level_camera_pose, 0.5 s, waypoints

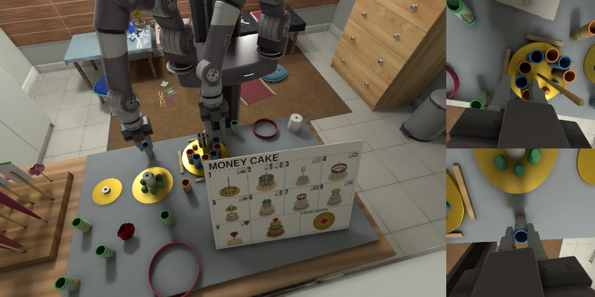R -312 642 493, 0 100 -1, -93 0 -36, 26. L -41 600 508, 6 95 -29, -97 -1 -24, 36. Base. Camera 725, -2 81 59, 100 3 0
R422660373500600499407500464026 L490650377506595471403499476036 B500500500

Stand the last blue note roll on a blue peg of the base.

R436654373500600500417500555024 L516632386491597476429477434062
